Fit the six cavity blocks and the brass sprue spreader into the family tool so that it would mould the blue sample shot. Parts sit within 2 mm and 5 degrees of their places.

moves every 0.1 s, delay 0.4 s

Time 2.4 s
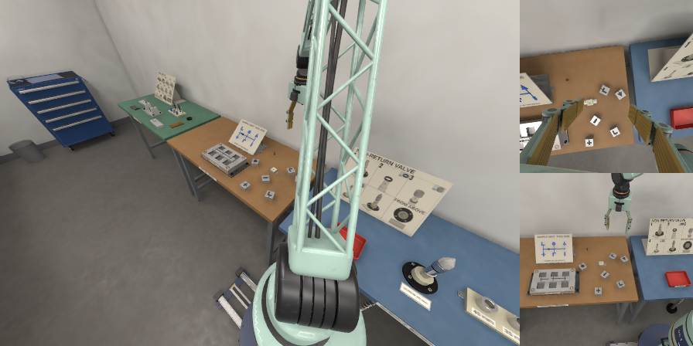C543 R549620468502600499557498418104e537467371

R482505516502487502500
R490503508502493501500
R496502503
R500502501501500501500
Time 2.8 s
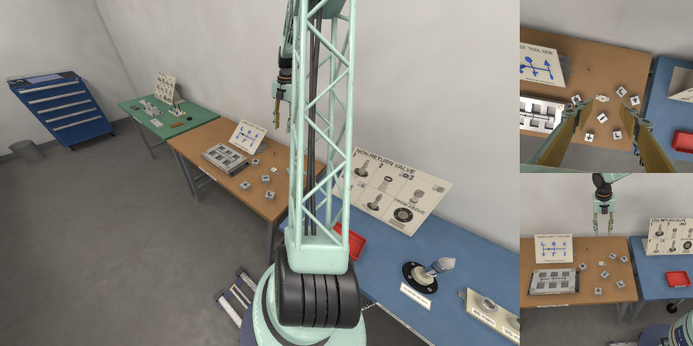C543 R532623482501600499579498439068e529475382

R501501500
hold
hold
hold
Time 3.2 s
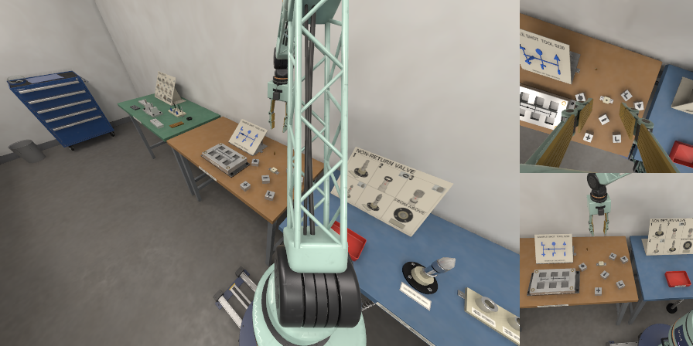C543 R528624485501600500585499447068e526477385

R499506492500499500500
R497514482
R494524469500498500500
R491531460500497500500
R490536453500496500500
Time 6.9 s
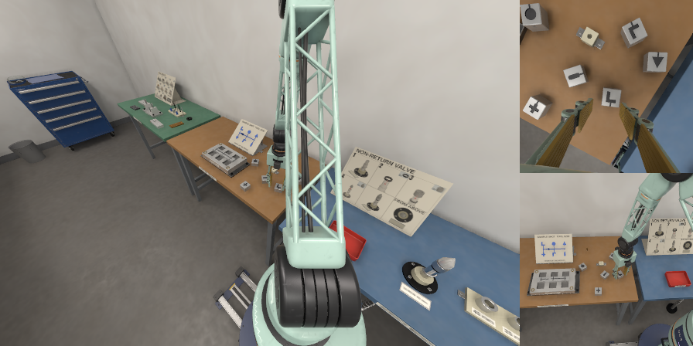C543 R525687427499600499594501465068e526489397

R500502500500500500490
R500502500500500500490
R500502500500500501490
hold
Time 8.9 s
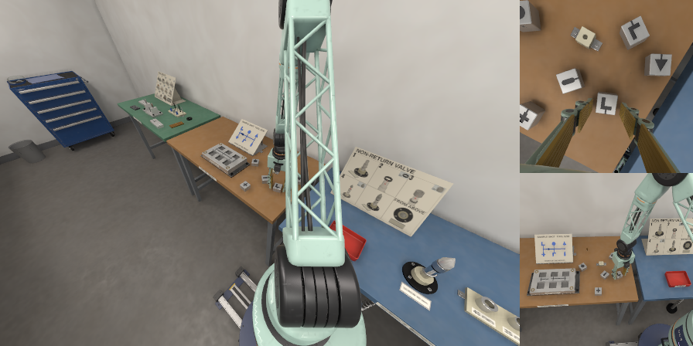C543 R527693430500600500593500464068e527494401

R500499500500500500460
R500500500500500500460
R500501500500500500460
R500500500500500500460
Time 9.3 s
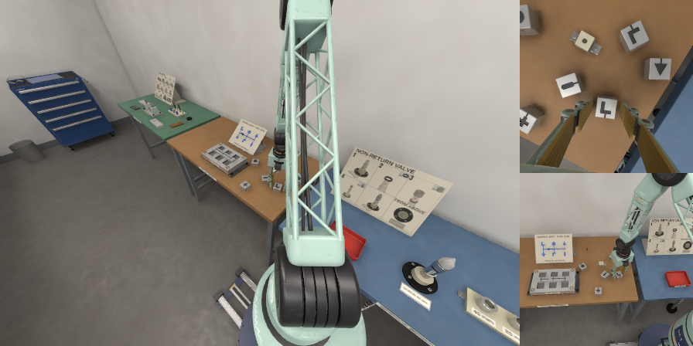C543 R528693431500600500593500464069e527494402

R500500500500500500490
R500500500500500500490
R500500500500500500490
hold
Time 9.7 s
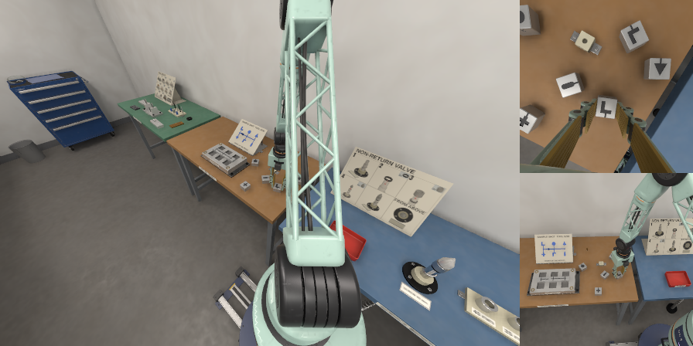C543 R528692431500600500593500464048e527494401

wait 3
R499490500
R497478502
R488463511500502500500
R478456521500503500500
R466464532500504500500
R458477539500504500500
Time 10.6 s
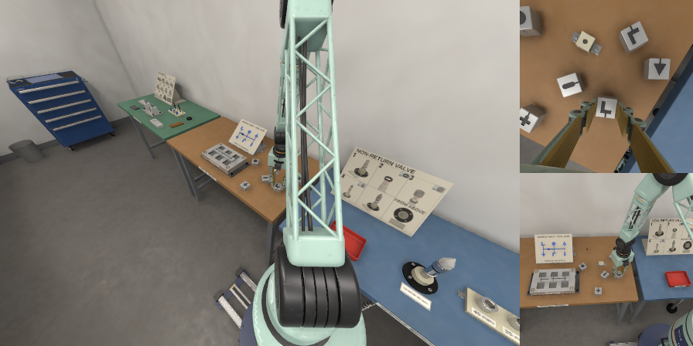C543 R527690431500600500593500464047e527493400

R453490543501505500500
R452494544501505500500
R452495544503505501500
R452497544503504502500
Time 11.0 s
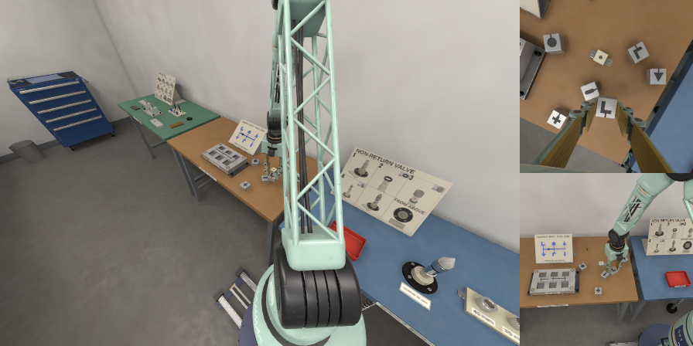C543 R517675441500600499591499459047e521484392

R452497543503504502500
R453496543502505502500
R453496544502505502500
R452496544502505502500
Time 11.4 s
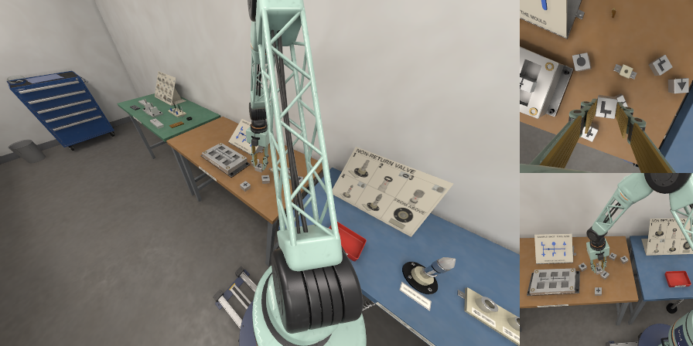C543 R498673459502600498588498453047e508489396

R452497544503505501500
R452497544503505501500
R453497544503505501500
R453496544503504502500
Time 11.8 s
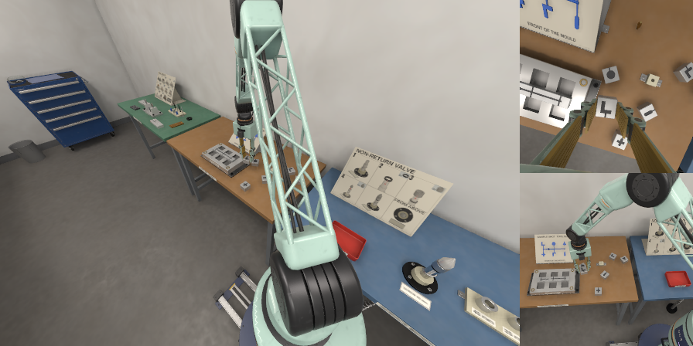C543 R478672476501600498585498447047e497498402

R453496545503504502500
R453497544503505501500
R454498543502505501500
R455499541503505501500
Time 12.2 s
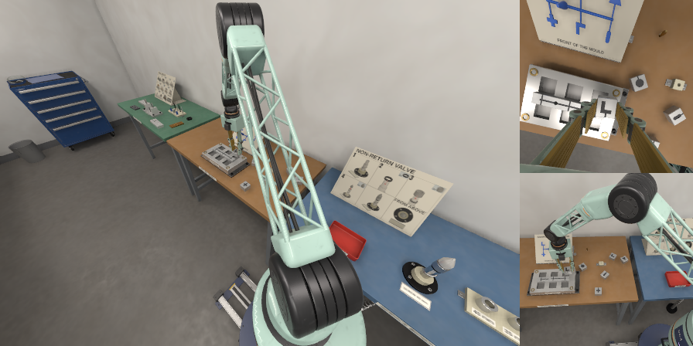C543 R459671494501600498581497441047e486510408

R462501537503504502500
R469505529503503502500
R480508519503502502500
R489510511
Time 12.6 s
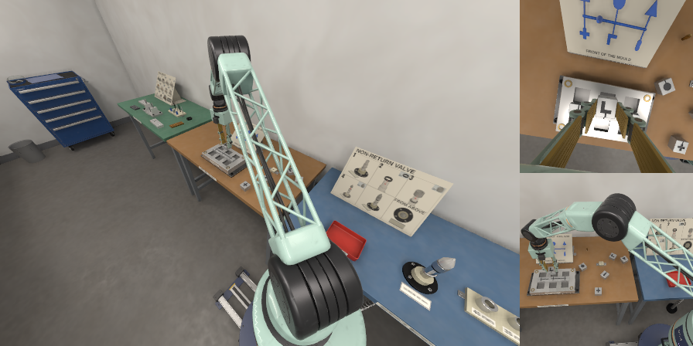C543 R439670512502600497577497436047e476528415

R497508505
R500505502
R501502500
R501500500
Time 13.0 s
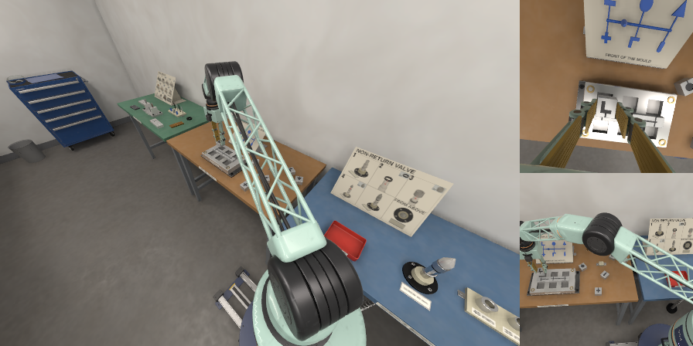C543 R428672522501600499574498433047e469546420

R501500500
hold
R500499500
hold
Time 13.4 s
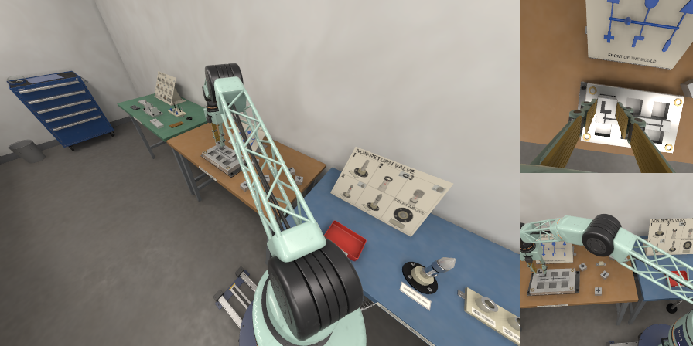C543 R427675523500600500574500433047e468547421

hold
R500501499
R500504498
R500508498
R500509499
R500509500
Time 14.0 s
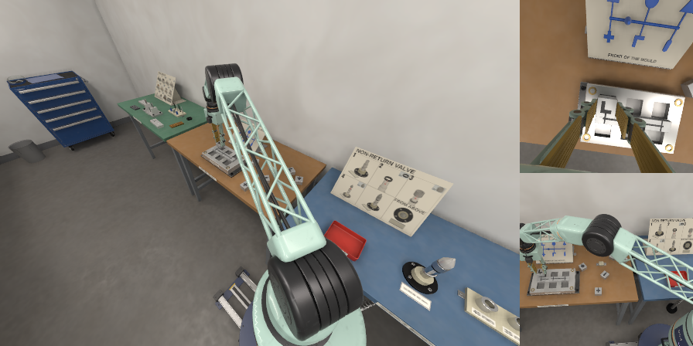C543 R427675523500600500574500433047e468548421

R500509500
R500510500
R500510500
R500506500
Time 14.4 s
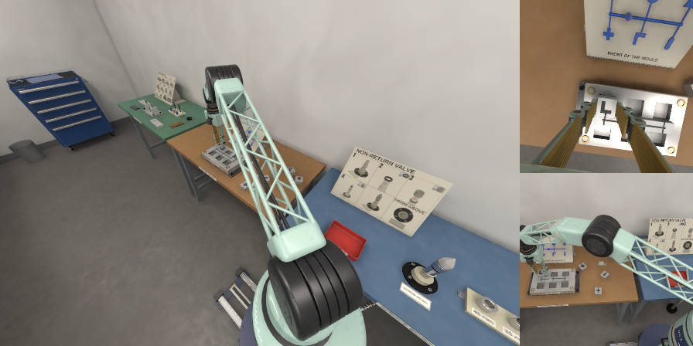C543 R427679523500600500574500433047e468549421

hold
hold
R500501500500501500521
hold
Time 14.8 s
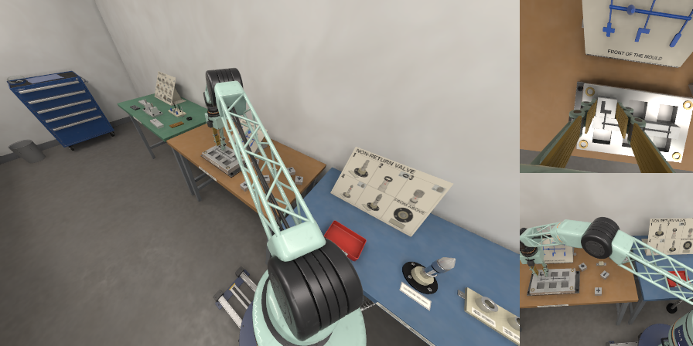C543 R427683523500600500574500433047e468552422

hold
R500501500500500500500
hold
hold
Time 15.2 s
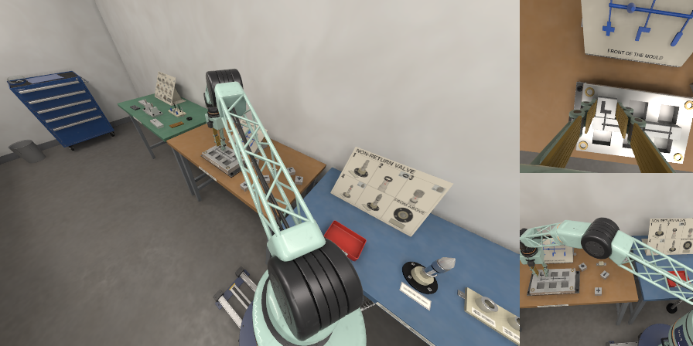C543 R427684523500600500573500432047e468552422

R501495500
R501485499
R512478494500503500500
R531478487500508500500
R548485480500515500500
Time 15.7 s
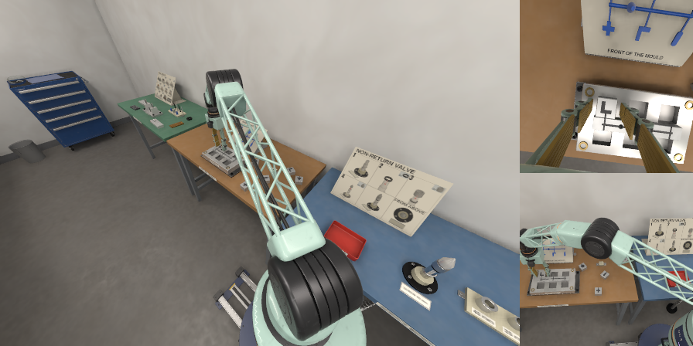C543 R427684523500600500573500432068e468552422

R555491476499522500500
R557497474499527500500
R558500475498530500500
R558501474498530499500
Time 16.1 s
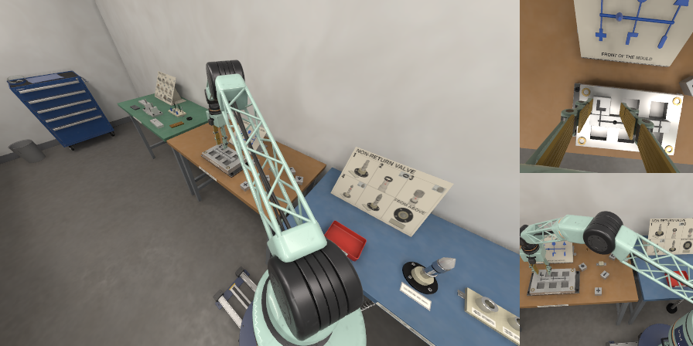C543 R433677520500600501570500429068e471542420

R557502475498530499500
R557502475498530499500
R558501475498530499500
R558502475498530499500
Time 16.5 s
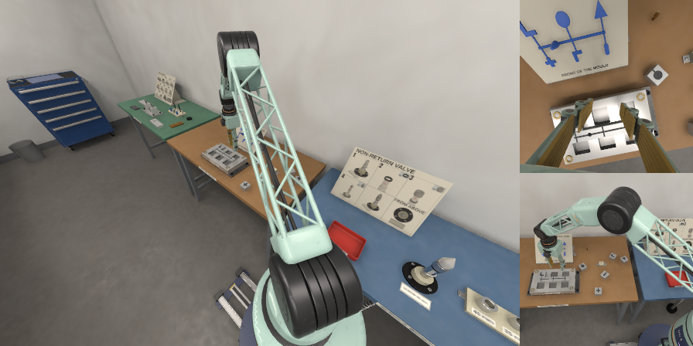C543 R456675510499600502540502408068e485524416

R557502475498530499500
R558502475498530499500
R558501475498530499500
R558501474498530499500
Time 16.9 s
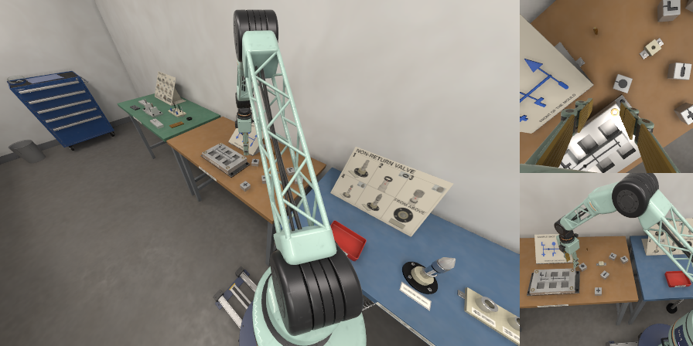C543 R480676500499600501498501400068e498512413

R557502475498529498500
R557502475498529498500
R557502475499529499500
R557503476499530499500
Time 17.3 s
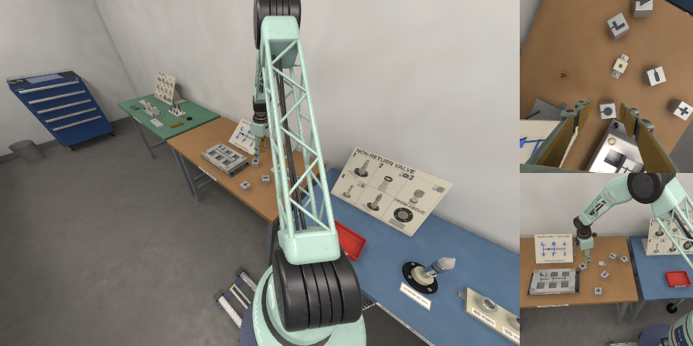C543 R504677489499600501456501410068e512505409

R555503476498530499500
R549505479498526499500
R541508483499521498500
R529510488499514498500
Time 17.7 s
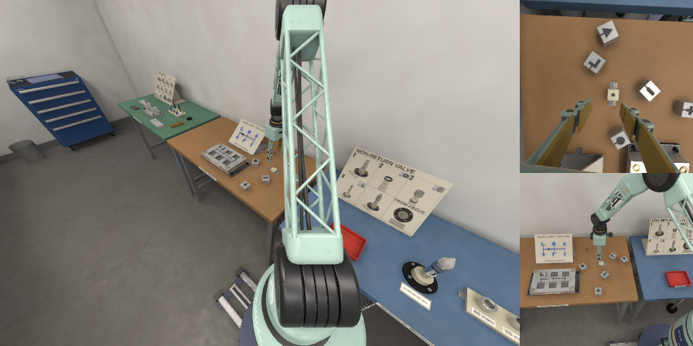C543 R527678478499600501422500437068e527499406

R515513493
R506510497
R501506499
R500501500500500499500
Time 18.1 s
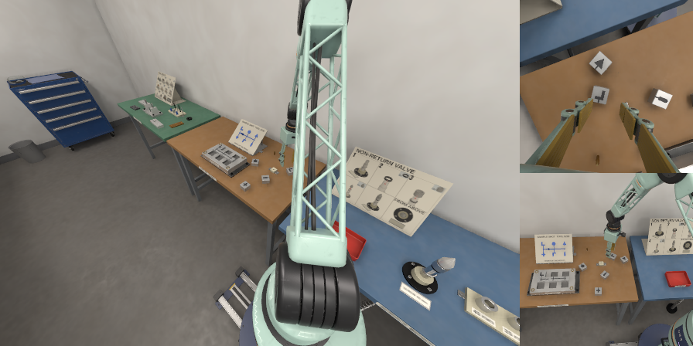C543 R547679470499600501405499470068e540497404

hold
hold
R500509501
R501517501
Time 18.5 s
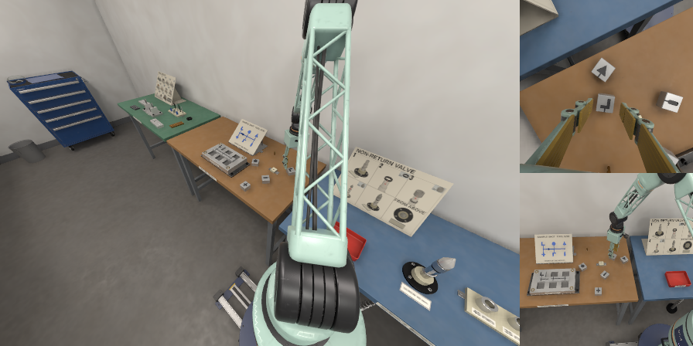C543 R552683468500600500403500475069e543499405

R501522501
R500518500500500500460
R500512500500500500460
R500506501500500500460
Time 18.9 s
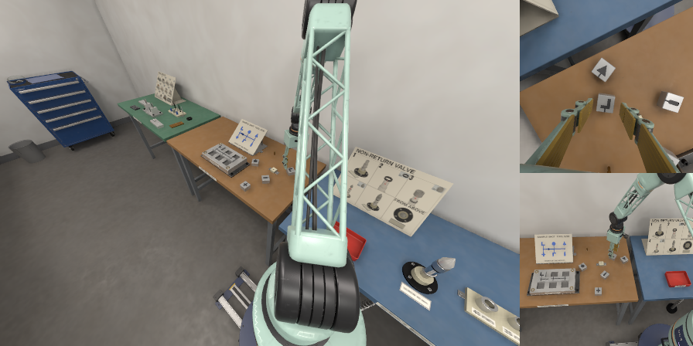C543 R552684468500600500403500476068e543500405

R500501500501500500460
R500500500501500500460
R500500500500500500490
R500501500500500500490
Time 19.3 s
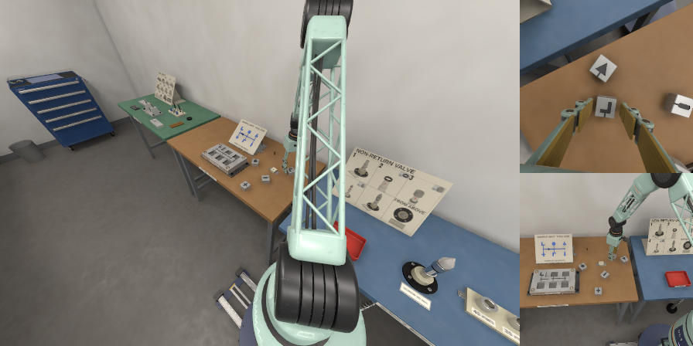C543 R552692468500600500403500476067e544506409

R500500500500500500490
hold
hold
hold
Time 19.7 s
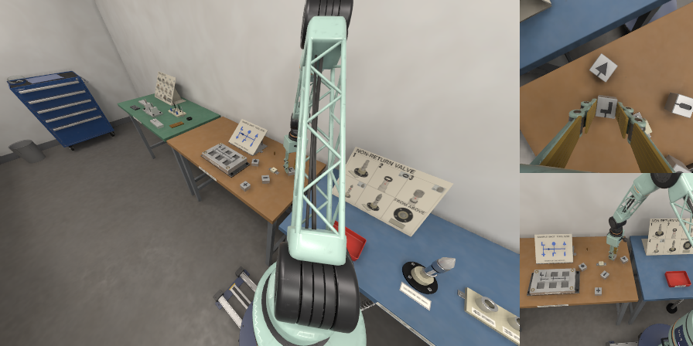C543 R552692468500600500403500476047e544506409

R497491500
R491481502500501500500
R474473506500504500500
R456473510500508499500
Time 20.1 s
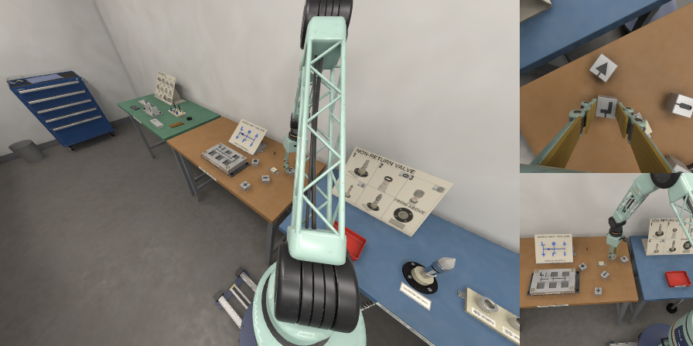C543 R552692468500600500403500476047e544506409

R443480512500511499500
R438484513500513500500
R437488513500514501500
R437490514500514502500
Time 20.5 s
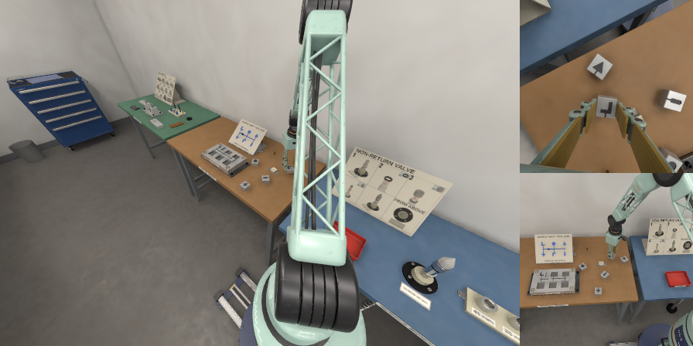C543 R547686469499600500402499478047e540502407

R437490514501514501500
R438490513501514501500
R437490513501514502500
R437490513501514502500
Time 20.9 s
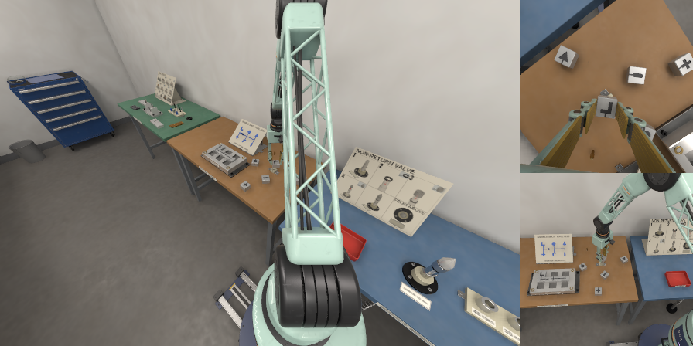C543 R523679474501600499400501496047e523499406

R438490514501514502500
R438489514501514501500
R438489514501514501500
R438490513501514501500
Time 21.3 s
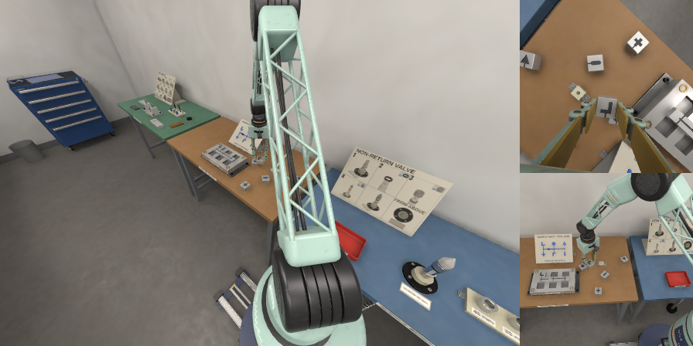C543 R497676480502600499401502517047e507501406

R437490513502514502500
R437490514502514502500
R439492513501514502500
R442494513501514501500
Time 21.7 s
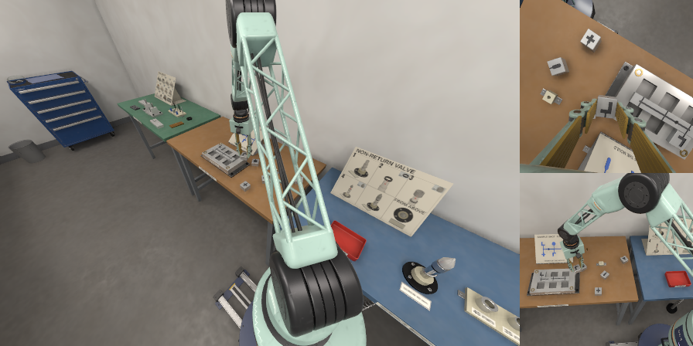C543 R472672485502600499407502537047e492504405

R451500511501512501500
R461507508502510501500
R477513505502506502500
R490513503501503502500
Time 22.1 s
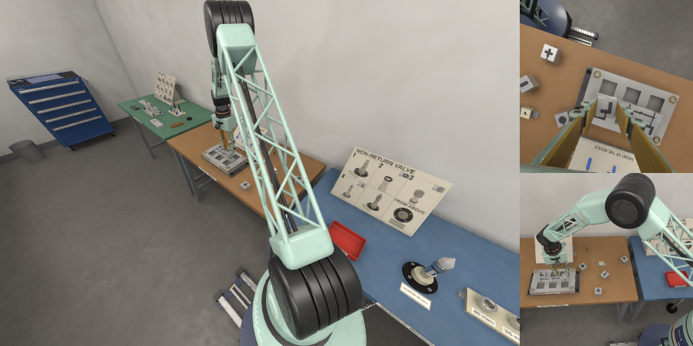C543 R446668491501600499417502555047e477510405

R498508501
R501505500
R501503500
R501501500
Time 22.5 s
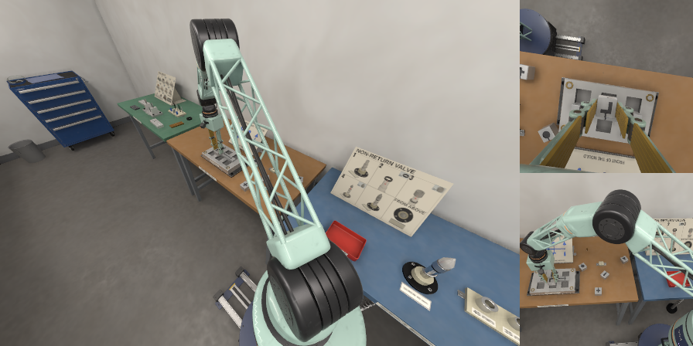C543 R429671494502600499426502567047e468519406

R500500500
R500499500
R500499500
hold
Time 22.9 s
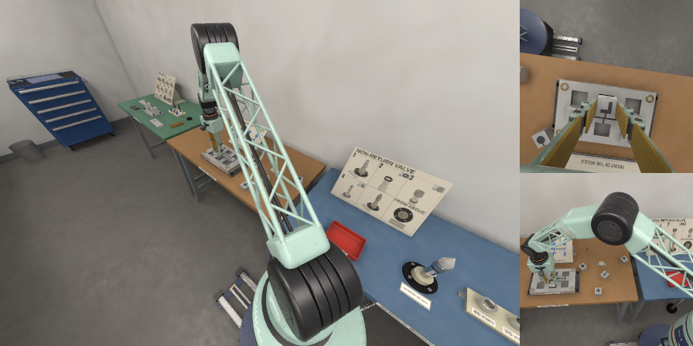C543 R428674494500600500426500567047e467520408

hold
hold
R501501500
R501504500
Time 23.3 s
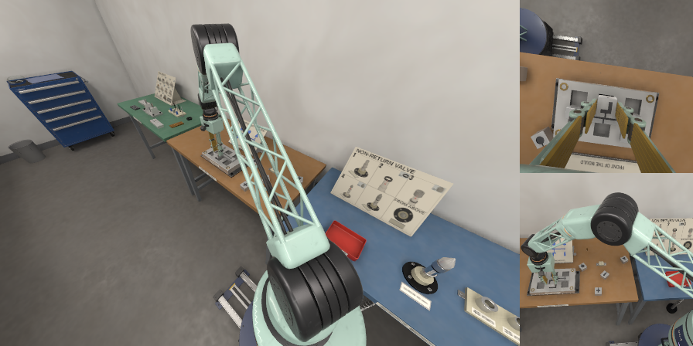C543 R429675494500600500426500567047e467521408

R502507500
R501508500
R501509500
R500510500
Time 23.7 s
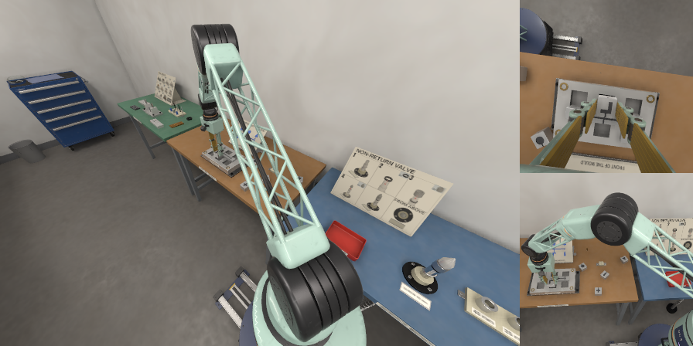C543 R429676494500600500426500567047e467521408

R500510500
R500511500
R500507500
hold
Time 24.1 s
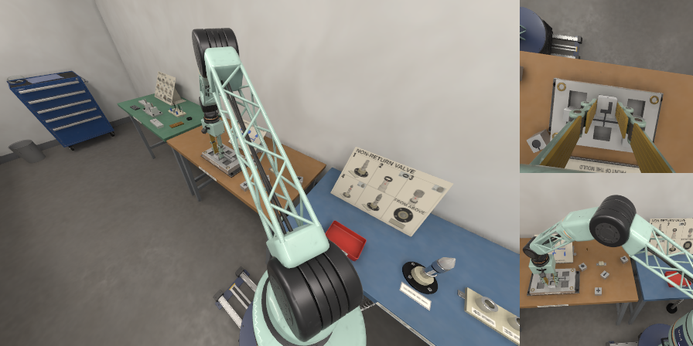C543 R429680494500600500426501567047e467523409

hold
R500501500501500500521
hold
R500501500500500500500
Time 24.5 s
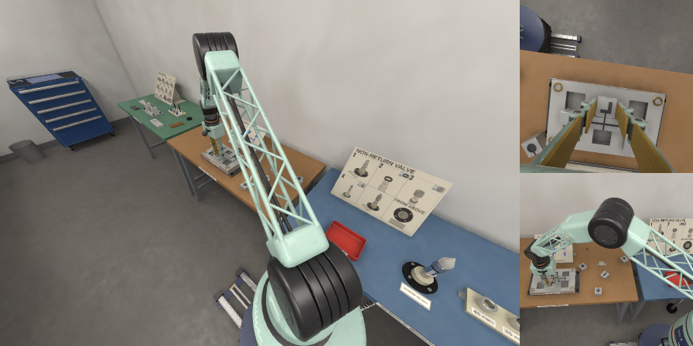C543 R429683495500600500426500567047e466526410

hold
R500498500
R501489499
R505479499500501500500
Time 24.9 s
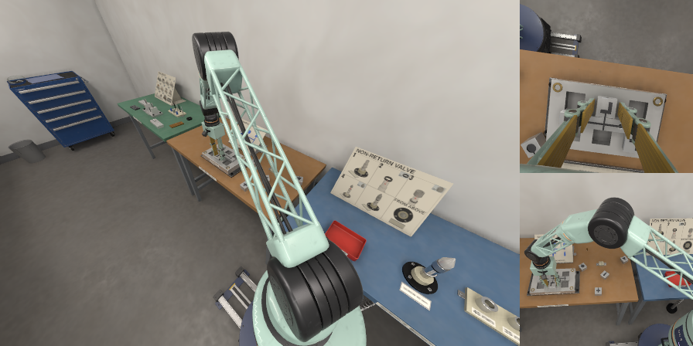C543 R429684494500600500426500567067e466525410

R524474499500507500500
R545477498500514500500
R562487497499522501500
R567497496499529501500
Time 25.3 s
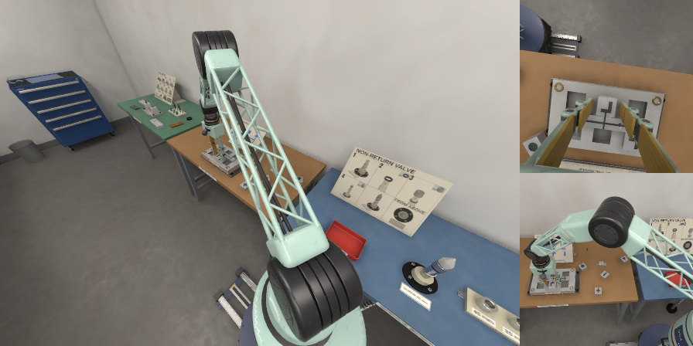C543 R429681494500600500426500567069e467525409

R568507497499532500500
R568508497499533499500
R567508497499533499500
R564509497499532499500
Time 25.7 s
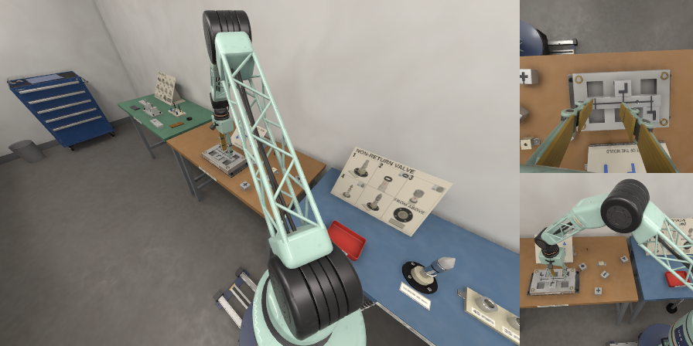C543 R448673494499600501444499583068e477514408

R555510497499527499500
R543512498499521498500
R526514499499512498500
R513514499500505498500
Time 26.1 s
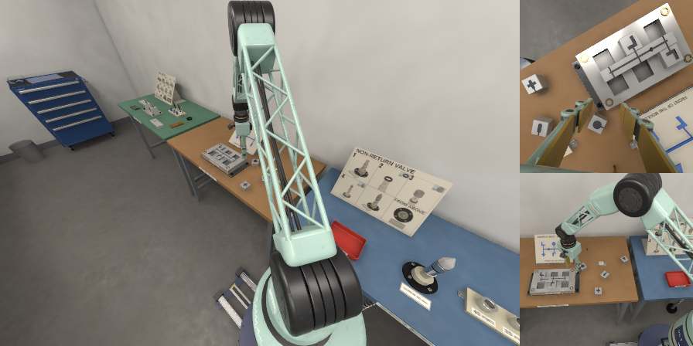C543 R476677492499600501489499599068e494509409

R504509500
hold
hold
hold
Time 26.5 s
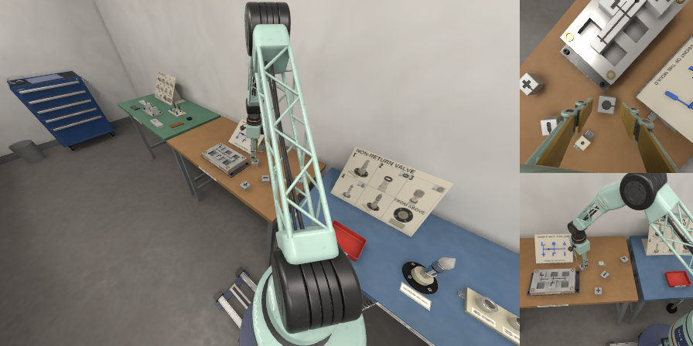C543 R491682491498600500514500599068e504510412

R500509500
R500517500
R500522500
R500517500500500500460
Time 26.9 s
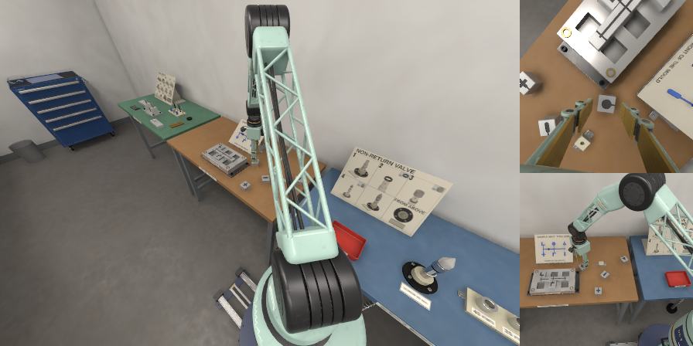C543 R492683491500600500515500599068e504511413

R500511500500500500460
R500507500500500500460
R500502500501500500460
R500500500501500500460
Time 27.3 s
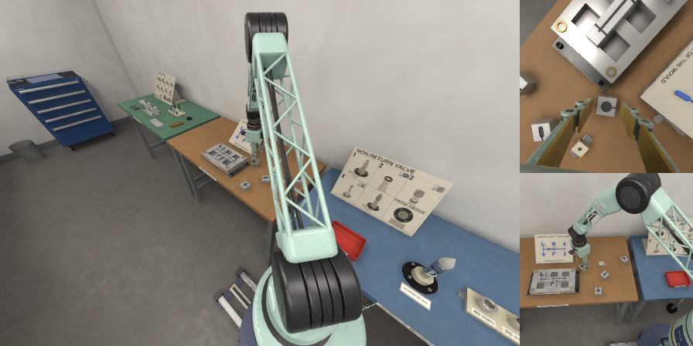C543 R492690491500600500515500599068e504515415

R500500500500500500490
R500500500500500500490
R500500500500500500490
hold
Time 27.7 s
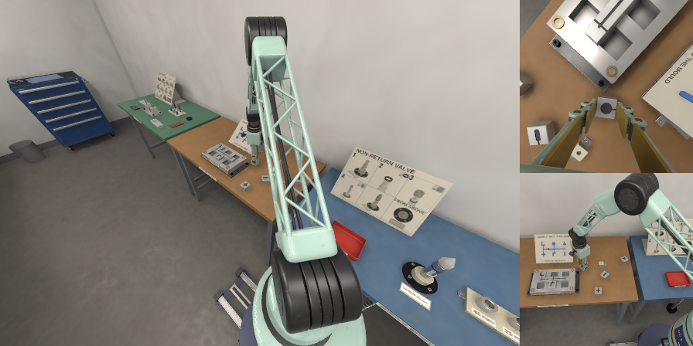C543 R492692491500600500515500599047e504517417

hold
hold
hold
R504492501
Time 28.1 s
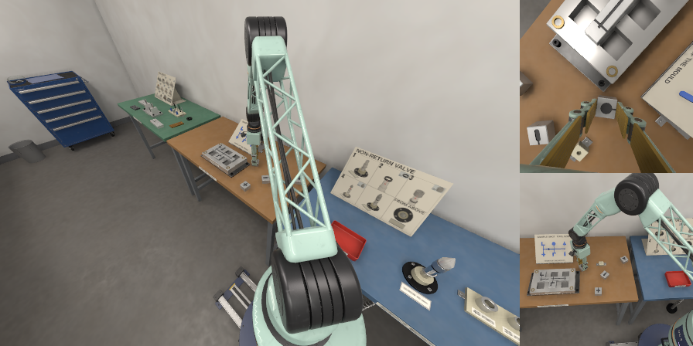C543 R492692491500600500515500599047e504517417

R509486502
R519487504
R526496504
R521506503
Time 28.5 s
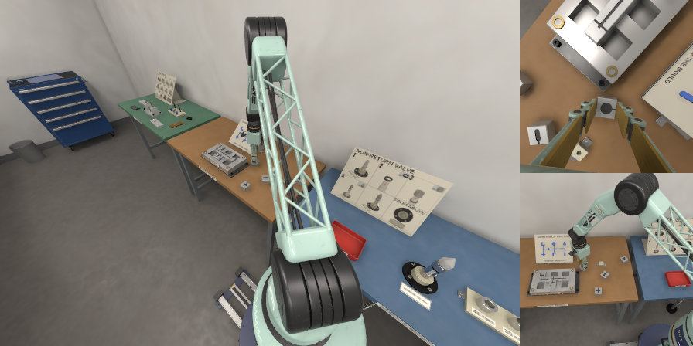C543 R492692491500600500514500599047e504517416

R510508501
R501507501
R499503500
hold
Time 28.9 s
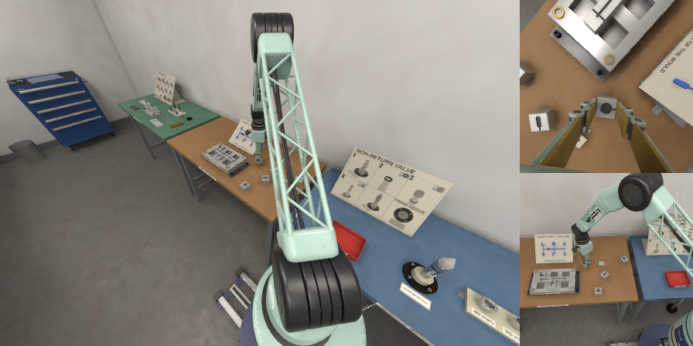C543 R500689492500600500514500599047e508515416

R500499500
hold
hold
R500500500500500500521
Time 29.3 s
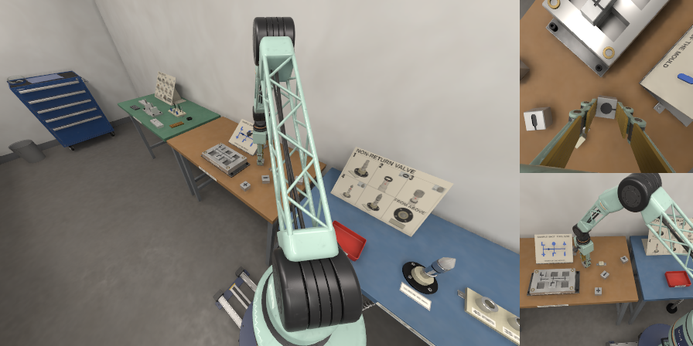C543 R501692493500600500515500599047e510517417

hold
hold
hold
hold
